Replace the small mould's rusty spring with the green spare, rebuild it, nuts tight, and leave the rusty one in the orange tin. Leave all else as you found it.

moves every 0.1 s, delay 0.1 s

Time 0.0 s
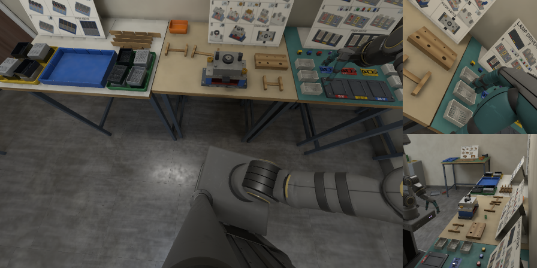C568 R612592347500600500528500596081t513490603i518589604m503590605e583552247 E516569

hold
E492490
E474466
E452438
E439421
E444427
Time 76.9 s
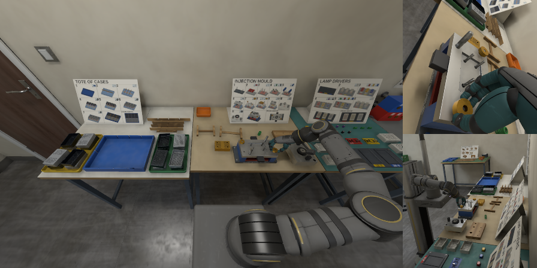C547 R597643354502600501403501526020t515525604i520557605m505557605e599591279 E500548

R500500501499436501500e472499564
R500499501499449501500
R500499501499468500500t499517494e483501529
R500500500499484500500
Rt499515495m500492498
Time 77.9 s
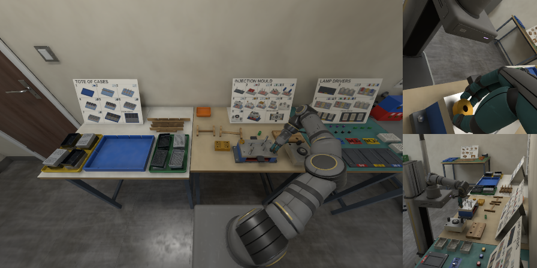C547 R597643354500600500415500447020t513524604i520557605m506557605e590591297 E500548

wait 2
R500500500500513500500t500511497i499494498m500494498
R500500500500527500500t500502500i500499500m500499500
R500500500500547500500t500499500i500501500m500501500
R500500500500560500500t501499500i500502500m500502500e514476450
R499499499500570500500t501498500i500502500m500502500
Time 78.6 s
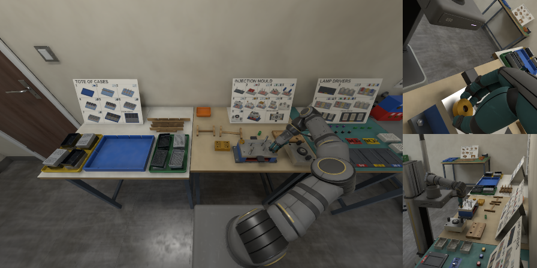C547 R597643354501600500402501481023t512522604i521558605m506558605e594587287 E500548

R499499499501573501500t501498500i500503500m500503500
R499499499501575501500t500495500i500505500m500505500
R499499500501575501500t500495500i500504500m500503500e473450453
R499499500501575501500i499502500
R499501500501573500500
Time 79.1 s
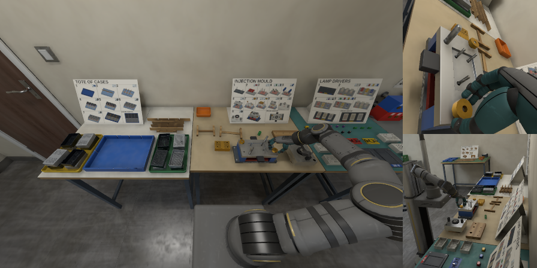C547 R596643354501600499439501579033t513518604i521563605m506563605e588568265 E500548

R499502500501569500500
R500502500500564500500t500499500
R500500500501554500500
R501497501501541499500
R501496501501529499500
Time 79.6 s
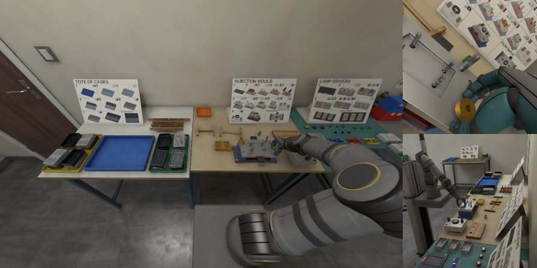C547 R596644353499600499530501596034t513516604i520563605m506563605e562550272 E500548

R501497501501523499500
R500499500500521499500
R500499501500522499500
R500498501500522499500
R501499501500529500500
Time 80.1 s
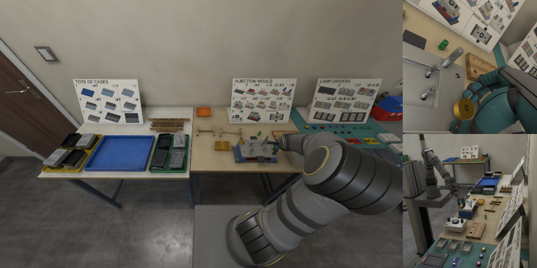C547 R596644354500600500561500579034t513516604i520563605m506563605e555549276 E500548

R501499501500542500500e508504509
R501500502501554499500e522511515
R501499503501564499500e539521522
R501499502501570499500e550533531
R501499501500574500500e550542538
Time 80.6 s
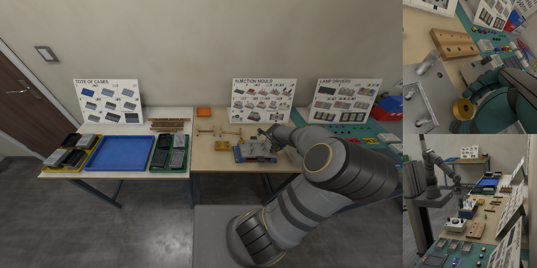C547 R597643354500600500598500520034t513516604i520563605m506563605e566555283 E500548

R500500500500575500500e538546543
R500501499499575500500
R499501499499574500500
R499501499499574501500
R499501500499570501500
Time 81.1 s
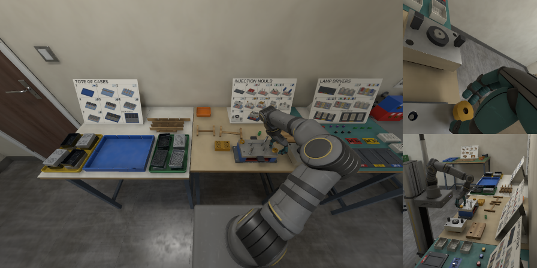C547 R597643354501600501560500420034t513516604i520563605m506563605e576574300 E500548

R500501500499560501500e503529522
R500501500499545501500t500503500i500497500m500496500e492514517
R500500500500526500500t500505500i500496500m500495500
Ri500496500m500495500
Rt500504500i500496500m500495500
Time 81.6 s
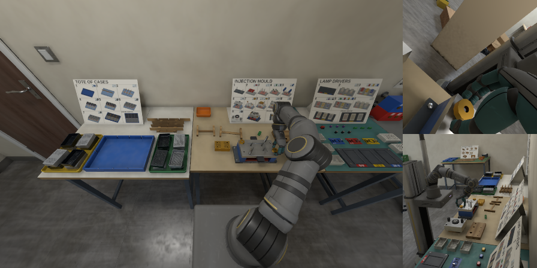C547 R597644354500600500490500400028t513519604i520560605m506559605e575581307 E500548

Rt500504500i500496500m500496500
Ri500496500m500499500
Rt500504499i500499500m500497499
Rt501511497i500496499m499493497
Rt501515495i499494498m499491496
Rt501511497i499495498m499493497
R500499500500497500500t501512496i499494498m500491497
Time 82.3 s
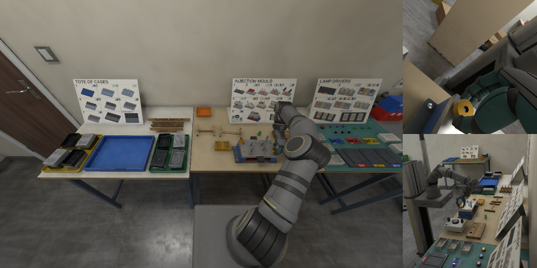C547 R597644354500600500490500401020t513524604i520556605m505557605e575581307 E500548

R499499500500487500500t501512497e501496496
R499499500500472500500e503491491
R500499500500453500500t500512497
R500499500500439500500e500473477
R500499500500430500500t498514496e501469469
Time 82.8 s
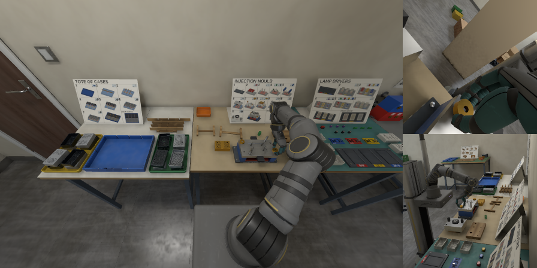C547 R597644354500600500528500404020t514523604i520555605m505556605e575575303 E500548

R500499500500427499500t499516495i499493498m500491497
R500499500500426499500t499518494i499492498
R499499500500427499500t500519494m499490496
R500499500499427500500
R500499499499427500500
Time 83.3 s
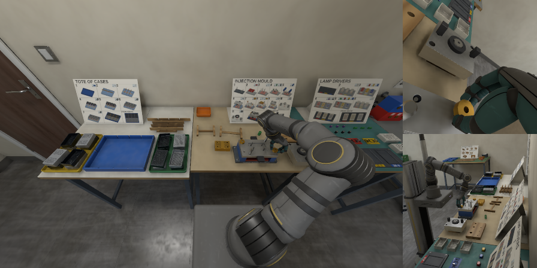C547 R597643354501600501598500482019t513523604i520554605m505556605e574560284 E500548

R500500499499426500500
R500500498500428501500
R501500498500432501500e511501456
R501500499500437501500
R502500500501440501500t498517494
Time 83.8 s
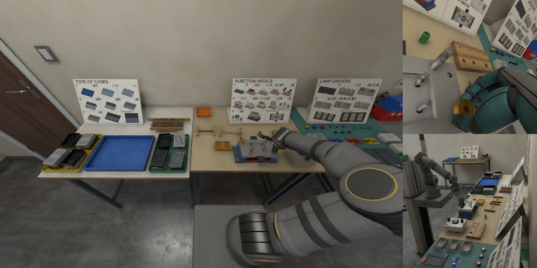C547 R596644354500600499562501579019t514525604i520555605m504556605e576557263 E500548

R502499500501442501500
R503499500501441501500
R503500500500436501500
R503500500499431502500e533565515
R502501500499427503500e517533539
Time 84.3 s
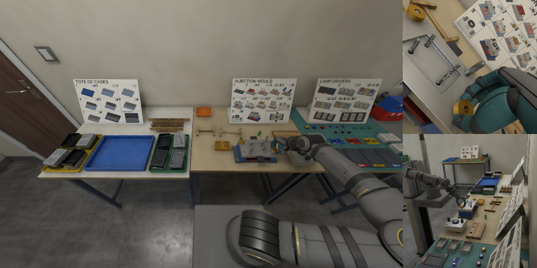C547 R596643354503600500474501597019t514524604i520555605m505556605e600589253 E500548

R502501501499426503500e503505557
R501500502500426502500e497501567
R501499502500426502500e490503574
R501500502499426501500e481503576
R500500502498429501500e474502574
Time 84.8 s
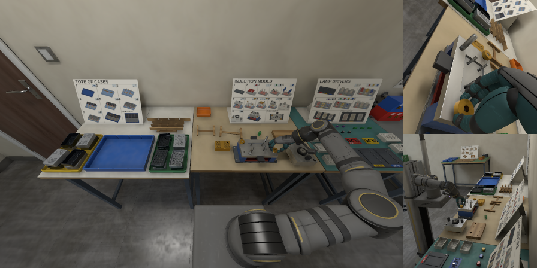C547 R597643354501600501402501519019t514525604i520556605m504556605e599592280 E500548

R500499502498440501500e471499560
R500499502499455501500
R499499501499473500500
Rt497517494m501488496
hold
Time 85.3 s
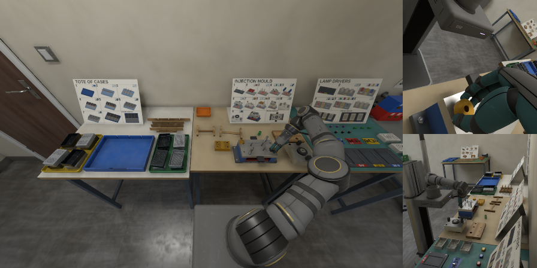C547 R597643354500600501415501448019t514525604i520555605m504556605e591592297 E500548

hold
R499499501499502500500t498516495m500489496
R499500501500513500500t499508498i499496499m499495498
R500500501500526500500t501500500i500501500m499500500e508492483
R500500501500545500500t501499500m499501500
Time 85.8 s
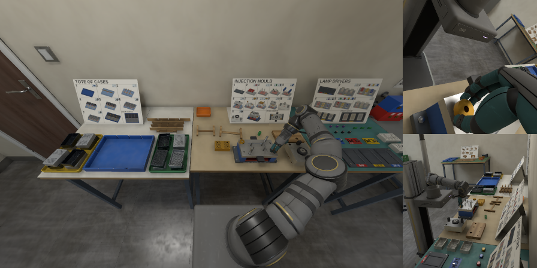C547 R597643354501600500412501453020t512524604i520555605m506557606e592591295 E500548

R499500501500559501500t501499500i500502500m500501500
R499499500500569501500t500498500i500502500m500502500e510470441
R499499500501573501500t500497500i499503500m500503500
R500499499501574501500t500494500i499505500m500505500e488456443
R499499499501573502500t500493500i500504500m500503499
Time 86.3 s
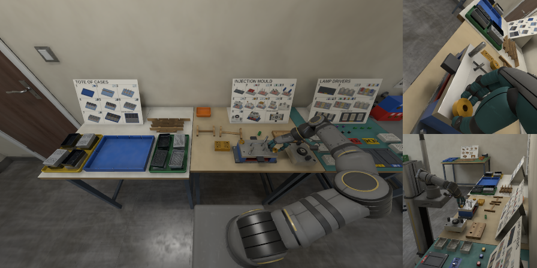C547 R597643354502600500409502541027t513520604i520559605m505561606e594577272 E500548

R499500499501573502500t500495500
R499501500501573502500t500498500
R499501500501571501500
R500502500500568500500
R501501500501558500500
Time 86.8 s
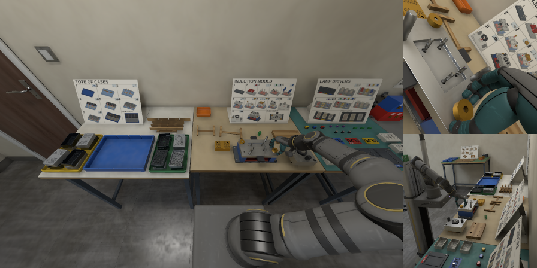C547 R596644354501600499493501600035t513515604i520563605m505563605e573555267 E500548

R501498501501546500500
R502496501502532500500t500505500i500496500m500496500
hold
R501497501501508500500i500496500m500496500
Rt500504500i500496500m500496500
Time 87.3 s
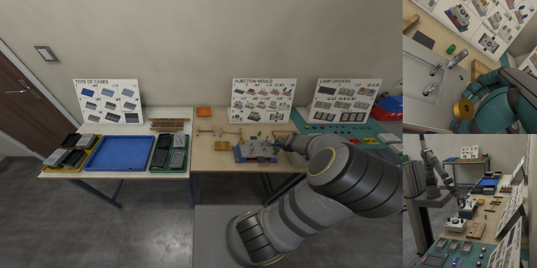C547 R597643354500600500546500589028t513519604i520560605m505560605e557549275 E500548

Rt500503500i500496500m500496500
Rt500503500i500496500m500496500
Ri500499500m500499500
Rt500510498i499497499m500496499
Rt501517495i499493498m500493497
Rt501519494i499492498m499492497
R500501500500495500500t501519493i499490497m499490496
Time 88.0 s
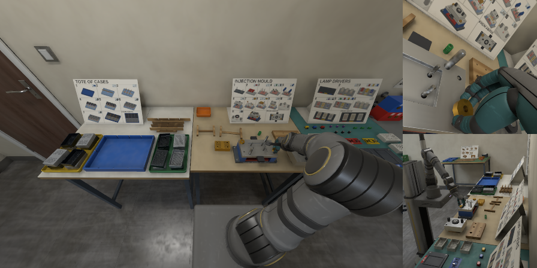C547 R596643354500600500547500588020t513523604i520556605m506556605e556549275 E500548

R500501500499484500500t501519494
R500502500499469500500
R501501500499452500500t501518494
R501499501501440501500
R502498501501432501500
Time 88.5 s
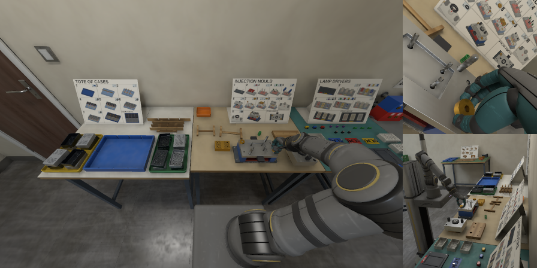C547 R596643354501600498499502600019t513524604i520555605m505556605e576557265 E500548

R502499501501429501500
R502499500501428501500e550561517
R501501501500427501500
R501501501500427500500e518544553
R500501501499427500500
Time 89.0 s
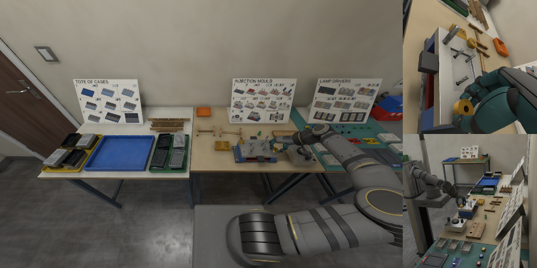C547 R597643354501600501411500546019t514524604i521555605m505556605e596581272 E500548

R500501501499428500500
R500501501499431500500
R500501501499442500500e480514552
R500500501499457499500
R499499501499475499500
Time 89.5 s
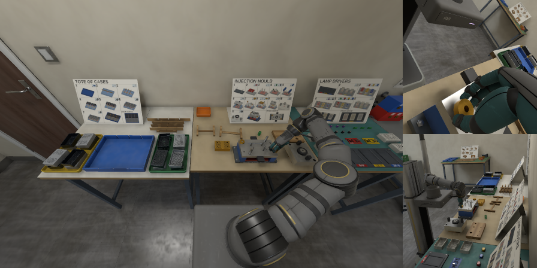C547 R597643354500600501410500455019t513524604i521555605m505556605e592591295 E500548

hold
hold
R500500500
hold
R500498500
R500493500
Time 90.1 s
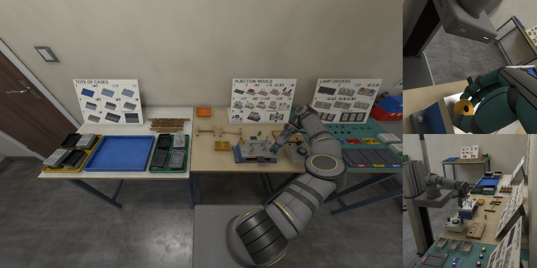C547 R597643354500600500415500447019t513524604i521555605m505556605e591592297 E500548

R501488500500503500500
R504485500500514500500
R508487500500527500500e505490484
R512496500500541500500e510488474
R514505500500551500500
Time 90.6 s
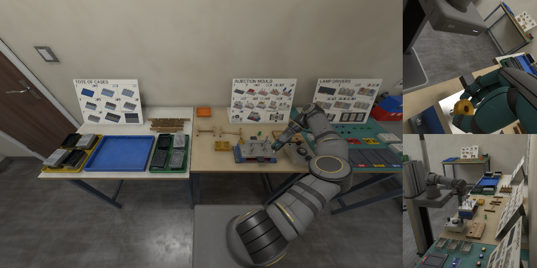C547 R599639354501600500404501471019t513524604i521555605m505556605e592588293 E500548

R516511500500557500500
R516512500501559500500t500518494
R516513500501560500500
R516514499501560501500e498475455
R516515499501560501500
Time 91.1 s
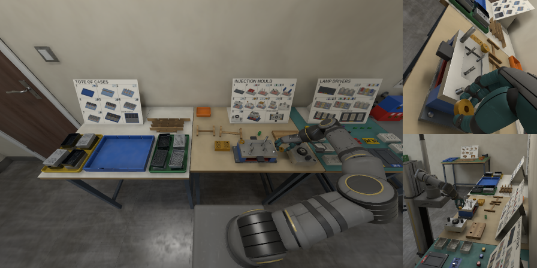C547 R606644354501600500417501556019t513524604i521555605m505556605e596581273 E500548

R516518500501559500500
R516523500500559500500
R515529500501556500500
R512535500501544500500
R508537500501530500500
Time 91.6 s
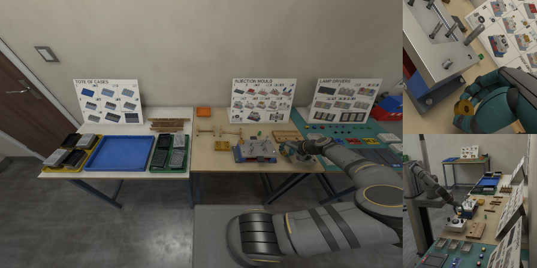C547 R613655354500600500487500599019t512524604i521555605m505556605e590570267 E500548

R504531500500515499500
R501522500500506499500t501512497i499494499m500493498
R500511500t500503500i500499500m500498500
Rt500499500i500501500m500501500
Rt500499500i500502500m500501500
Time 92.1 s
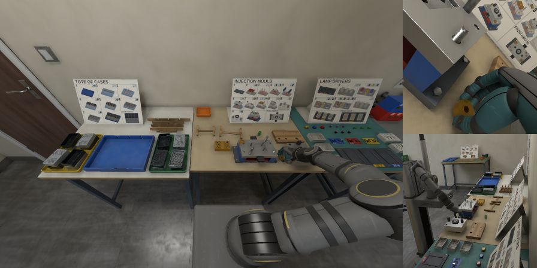C547 R614664354500600500500500600021t512522605i521556605m505557605e591572269 E500548

Rt500499500i500502500m500502500
Rt500498500i500503500m500503500
Rt500493500i500506500m500507500
Rm500506500
Ri499505500m500504500
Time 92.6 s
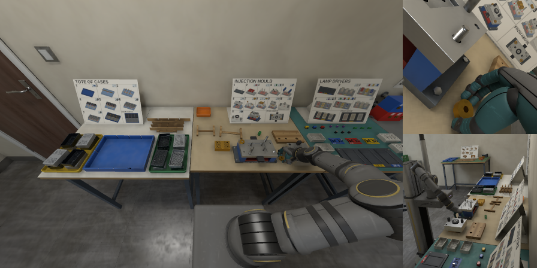C547 R614664354500600500500500600033t512517605i521561605m505563605e591572269 E500548

hold
Rm501500500
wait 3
R500494501
R500486501
R500472500
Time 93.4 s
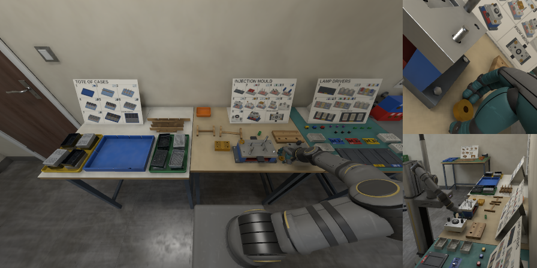C547 R614663354500600500500500600037t512515604i520564605m506564605e590571269 E500548

R499460500e483480494
R499450500e478475494
R497445502500503500500t501501500
R489446504500515500500t501505499i500498500m500497499
R480451506500528500500t500501500i500499500m500498500
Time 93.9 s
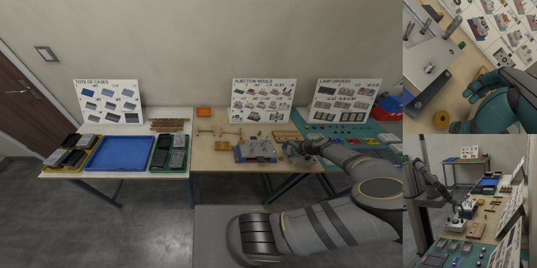C547 R614644354501600500502500600037t512515604i520564605m506564605e580560267 E500548

R472467508499537500500t500506499i500498500m500497499
R470482509499540500500t500499500i501500500m500500501
R471491509500539500500i501500500m500501500
R474494508501536500500i500501500
R476496507501534500500
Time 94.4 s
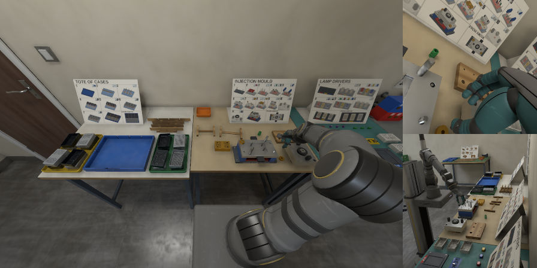C547 R602633357500600499554501584033t513517604i521563605m506563605e554549274 E500548

R477499507500534500500i499500500
R473499509500540500500e499503512
R468500510500547499500e510508519
R464499512501552499500e522515528
R463499512501554499500e530523538
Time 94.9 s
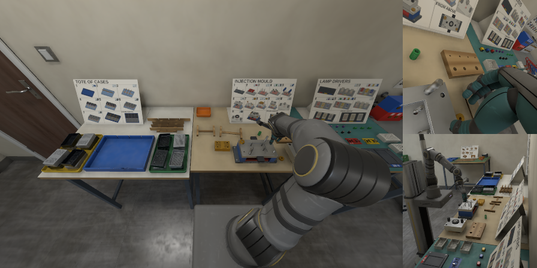C547 R590632360499600499592501540034t513517604i520563605m506563605e555550280 E500548

R462499512501554499500e534531547
R461500511500554500500e531540553
R461500511499554500500e519544555
R461501510499554501500
R461502510499554501500
